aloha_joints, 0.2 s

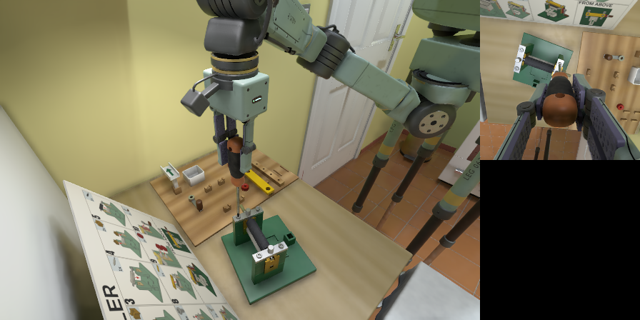R joints 22 116 -81 58 -71 111 14, 808 105 283, 0 0 -100, 45 -89 0, 31. Torso joints 586. Base. Camera 895 415 532, -22 -75 -62, -96 29 -1
[0.389, 2.028, -1.406, 1.008, -1.248, 1.935, 0.249, 0.26, 0.586, 0.000, 0.000, 0.000]

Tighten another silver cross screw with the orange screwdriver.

[0.393, 2.049, -1.450, 1.012, -1.210, 1.908, 0.748, 0.00, 0.586, 0.000, 0.000, 0.000]
